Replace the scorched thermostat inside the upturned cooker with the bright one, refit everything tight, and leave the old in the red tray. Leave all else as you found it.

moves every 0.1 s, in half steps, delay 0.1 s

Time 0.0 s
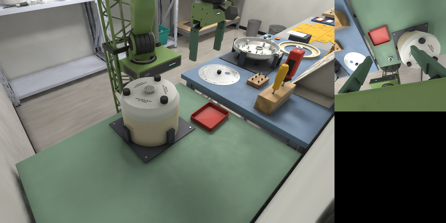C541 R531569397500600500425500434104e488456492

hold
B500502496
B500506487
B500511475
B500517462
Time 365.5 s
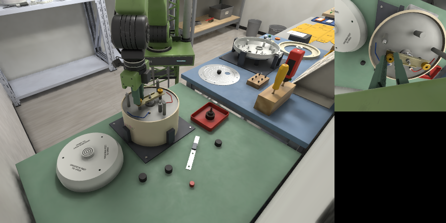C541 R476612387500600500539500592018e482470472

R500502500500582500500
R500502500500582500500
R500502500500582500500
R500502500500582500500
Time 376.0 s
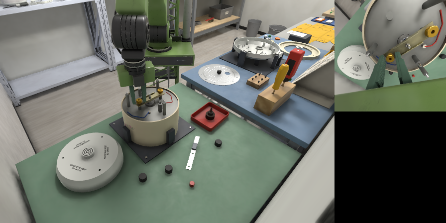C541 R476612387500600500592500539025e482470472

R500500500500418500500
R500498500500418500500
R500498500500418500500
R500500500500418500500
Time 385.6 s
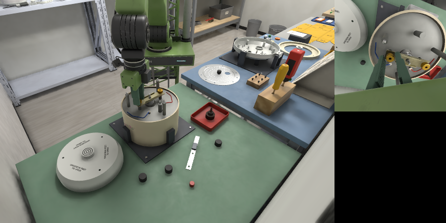C541 R476612387500600500524500597025e482470472

R500500500500418500500
R500500500500418500500
R500500500500420500500
R500500500500422500500
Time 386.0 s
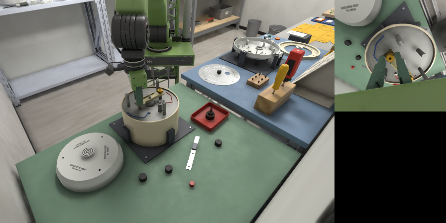C541 R476612387500600500462500593025e482470472

R500500500500422500500
R500500500500420500500
R500500500500420500500
R500500500500422500500
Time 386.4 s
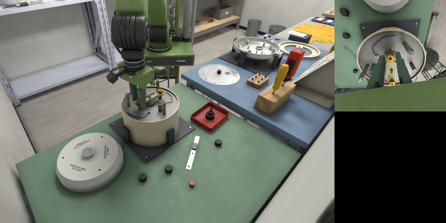C541 R476612387500600500417500555025e482470472

R500500500500422500500
R500500500500420500500
R500500500500418500500
R500500500500418500500
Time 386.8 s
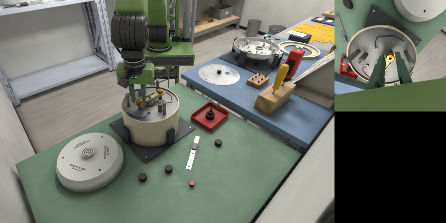C541 R476612387500600500400500498025e482470472

R500500500500418500500
R500500500500418500500
R500500500500418500500
R500500500500418500500
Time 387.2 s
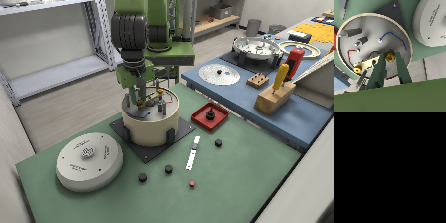C541 R476612387501600500420501440025e482470472

R500500500500418500500
R500500500500418500500
R500500500498418500500
R500500500498418500500
